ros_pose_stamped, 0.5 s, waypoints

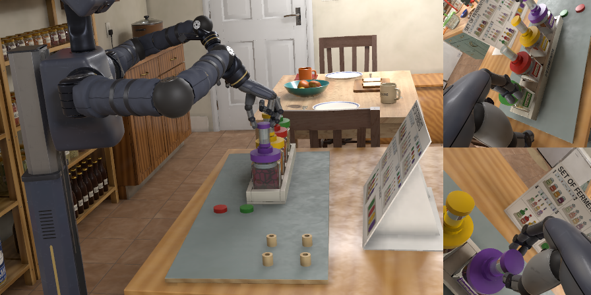R 550 -138 236, 1 -2 -100, 100 8 1, 32, tips 14 22 124, 24 69 125, 6 70 125, -10 43 56, -22 42 51. L 460 302 281, 7 0 -100, -53 85 -3, 50, tips 15 -14 124, 23 -79 126, 7 -79 125, -10 -41 66, -21 -40 59. Base. Camera 399 -1856 669, 2 96 -28, 100 -4 -8
right_pose: {position: {x: 0.5498, y: -0.1382, z: 0.2361}, orientation: {x: 0.680, y: 0.733, z: -0.004, w: 0.009}}
right_gripper: {position: 0.0320}
right_thumb: {thumb_x: 0.0144, thumb_y: 0.0224, thumb_z: 0.1245}
right_index: {index_x: 0.0243, index_y: 0.0693, index_z: 0.1254}
right_middle: {middle_x: 0.0062, middle_y: 0.0695, middle_z: 0.1254}
right_ring: {ring_x: -0.0102, ring_y: 0.0426, ring_z: 0.0562}
right_little: {little_x: -0.0218, little_y: 0.0422, little_z: 0.0509}
left_pose: {position: {x: 0.4596, y: 0.3021, z: 0.2806}, orientation: {x: -0.277, y: 0.960, z: -0.007, w: 0.034}}
left_gripper: {position: 0.0502}
left_thumb: {thumb_x: 0.0151, thumb_y: -0.0142, thumb_z: 0.1243}
left_index: {index_x: 0.0234, index_y: -0.0793, index_z: 0.1255}
left_middle: {middle_x: 0.0066, middle_y: -0.0794, middle_z: 0.1252}
left_ring: {ring_x: -0.0100, ring_y: -0.0405, ring_z: 0.0661}
left_little: {little_x: -0.0211, little_y: -0.0396, little_z: 0.0590}
base: {forward: 0.0000, left: 0.0000, turn_left: 0.000}

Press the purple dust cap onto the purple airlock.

right_pose: {position: {x: 0.5443, y: -0.1550, z: 0.2880}, orientation: {x: 0.660, y: 0.751, z: 0.000, w: 0.009}}
right_gripper: {position: 0.0517}
right_thumb: {thumb_x: 0.0153, thumb_y: 0.0133, thumb_z: 0.1245}
right_index: {index_x: 0.0234, index_y: 0.0794, index_z: 0.1254}
right_middle: {middle_x: 0.0062, middle_y: 0.0795, middle_z: 0.1255}
right_ring: {ring_x: -0.0102, ring_y: 0.0406, ring_z: 0.0622}
right_little: {little_x: -0.0218, little_y: 0.0412, little_z: 0.0539}
left_pose: {position: {x: 0.4294, y: 0.1610, z: 0.2623}, orientation: {x: -0.311, y: 0.950, z: -0.003, w: 0.026}}
left_gripper: {position: 0.0500}
left_thumb: {thumb_x: 0.0153, thumb_y: -0.0135, thumb_z: 0.1243}
left_index: {index_x: 0.0233, index_y: -0.0792, index_z: 0.1255}
left_ring: {ring_x: -0.0101, ring_y: -0.0405, ring_z: 0.0663}
left_little: {little_x: -0.0208, little_y: -0.0396, little_z: 0.0590}
